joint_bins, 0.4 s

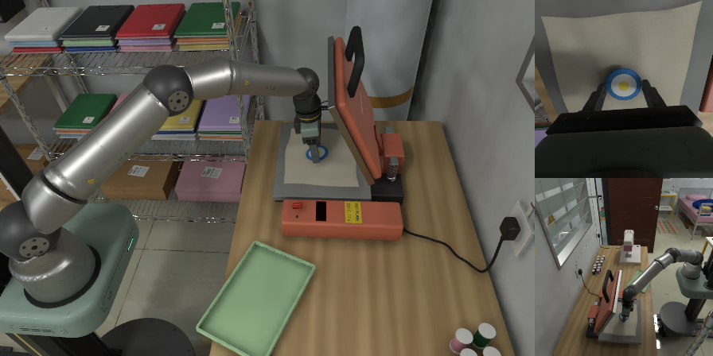R joints -41 59 0 58 -7 57 45, 590 449 864, 15 0 -99, -1 -100 0, 64. Torso joints 497. Camera 593 -431 1644, -12 70 -71, 99 10 -7

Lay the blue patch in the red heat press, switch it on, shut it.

128 131 128 124 128 129 128 139 128
